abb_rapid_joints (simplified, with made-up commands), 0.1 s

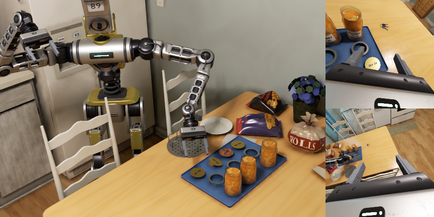R joints 92 51 -34 115 -87 91 25, 421 -163 591, 63 53 -57, 64 -77 0, 88. L joints 48 79 -86 102 -6 -31 -76, 495 441 131, 82 13 -56, 19 -98 6, 85. Torso joints 473. Base. Camera 1858 373 1148, -87 -4 -50, -2 100 -6
T_ROB_R: MoveAbsJ [92.3,51.5,-34.5,114.8,-87.2,91.1,25.3], v10, fine, tool0;
T_ROB_R: g_MoveTo 88.3;
T_ROB_L: MoveAbsJ [48.3,79.0,-85.6,102.4,-5.7,-30.7,-76.4], v10, fine, tool0;
T_ROB_L: g_MoveTo 85.0;
Set_torso [473.1];
Set_base [0.0,0.0,0.0];

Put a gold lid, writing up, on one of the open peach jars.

T_ROB_L: MoveAbsJ [49.7,75.1,-88.7,98.9,5.8,-33.8,-85.8], v300, fine, tool0;
